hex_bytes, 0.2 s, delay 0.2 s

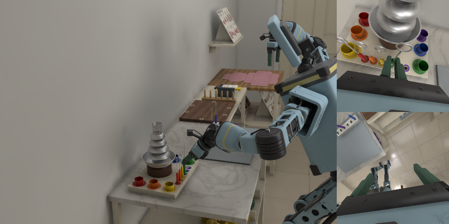R 591 480 2138, 0 100 -1, 58 1 81, 110. L 44 785 1524, -65 72 23, 34 0 94, 11. Base. Camera 1676, -1 34 94, 100 4 0

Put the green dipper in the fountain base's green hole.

8008008008008008000007AB7FE859800800800EF1800800800
